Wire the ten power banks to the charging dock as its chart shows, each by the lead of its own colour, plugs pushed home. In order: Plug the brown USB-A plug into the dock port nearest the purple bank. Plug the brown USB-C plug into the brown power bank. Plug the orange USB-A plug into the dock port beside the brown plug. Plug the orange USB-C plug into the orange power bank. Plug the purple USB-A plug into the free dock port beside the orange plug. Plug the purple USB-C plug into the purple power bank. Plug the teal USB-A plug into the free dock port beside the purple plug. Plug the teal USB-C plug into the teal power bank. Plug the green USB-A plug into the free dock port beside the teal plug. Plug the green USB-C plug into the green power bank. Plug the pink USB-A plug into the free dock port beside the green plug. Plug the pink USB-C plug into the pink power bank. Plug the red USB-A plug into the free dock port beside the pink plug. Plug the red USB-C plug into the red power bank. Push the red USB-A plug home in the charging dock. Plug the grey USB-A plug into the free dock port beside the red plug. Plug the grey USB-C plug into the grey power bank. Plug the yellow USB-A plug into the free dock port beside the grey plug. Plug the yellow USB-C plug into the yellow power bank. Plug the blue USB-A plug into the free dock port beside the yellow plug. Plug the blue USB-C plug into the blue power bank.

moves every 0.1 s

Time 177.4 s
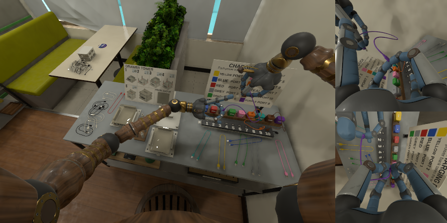C554 R600624372496597524581489557011t500481679i513499679m501512679r484499679e663578273 L576651357598493479479502402000t500507661i628500672m500491661r384500677e423652309 E500554

R543544492494502499500e503518479 L540499487500495503500
R543544493494502499500e502517481 L539498487500495502500
R543544493494502499500e500516486 L539498486499495502500
R542544493495502498500e499516488 L538498487499495502500
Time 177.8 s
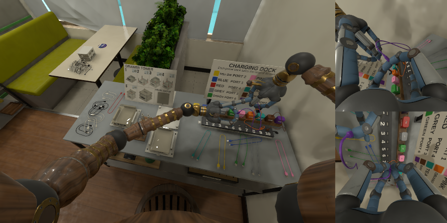C554 R622647368497599513583495556011t500481679i513499679m501512679r484499679e663586263 L596650351599498486486501401000t500507661i628500672m500491661r384500677e432650313 E500554

R542545494495502498500e498516492 L536499488500496502500
R543546494495502498500e498514493 L527499491500497502500
R542546495496502498500e497514497 L516499495500497501500
R540545495496502498500e496515500 L506498498
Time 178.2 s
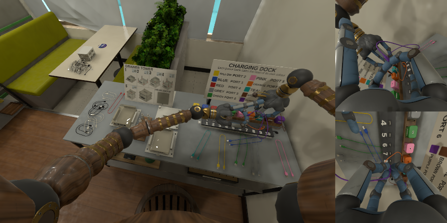C554 R641668366499600505584498554011t500481679i513499679m501512679r484499679e662592260 L607650348599500490490500401000t500507661i628500672m500491661r384500677e439647316 E500554

R536544496496501498500e495516503 L500498498
R527541496498501498500e494516504
R516537498499501498500e494516504
R507532499e494515505
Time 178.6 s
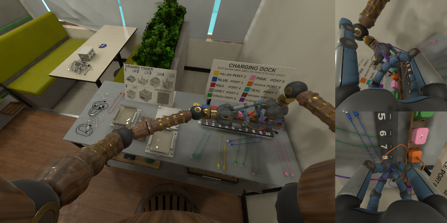C554 R652686365500600501585499553011t500481679i513499679m501512679r484499679e660599260 L607650348599500490490500401000t500507661i628500672m500491661r384500677e440647316 E500554

R501528499e494515505
R498520499e495511504
R498513499t500504498i494499497r507499497
R498505499i495499497r506499497
